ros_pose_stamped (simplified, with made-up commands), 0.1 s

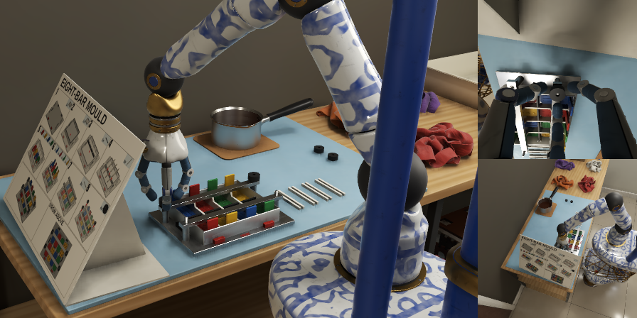R 442 212 77, 1 -1 -100, 90 -44 1, 38, tips 0 -27 146, 24 13 147, -23 14 147. Base. Camera -595 789 701, 74 -53 -41, -57 -82 4
pose: {position: {x: 0.4424, y: 0.2121, z: 0.0770}, orientation: {x: 0.848, y: 0.530, z: 0.002, w: 0.006}}
gripper: {position: 0.0383}
thumb: {thumb_x: 0.0000, thumb_y: -0.0271, thumb_z: 0.1463}
index: {index_x: 0.0239, index_y: 0.0134, index_z: 0.1465}
middle: {middle_x: -0.0231, middle_y: 0.0139, middle_z: 0.1467}
base: {forward: 0.0000, left: 0.0000, turn_left: 0.000}

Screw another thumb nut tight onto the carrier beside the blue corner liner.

pose: {position: {x: 0.4423, y: 0.2130, z: 0.0765}, orientation: {x: 0.835, y: 0.550, z: 0.001, w: 0.006}}
gripper: {position: 0.0385}
index: {index_x: 0.0233, index_y: 0.0139, index_z: 0.1464}
middle: {middle_x: -0.0232, middle_y: 0.0139, middle_z: 0.1466}
base: {forward: 0.0000, left: -0.0001, turn_left: 0.000}
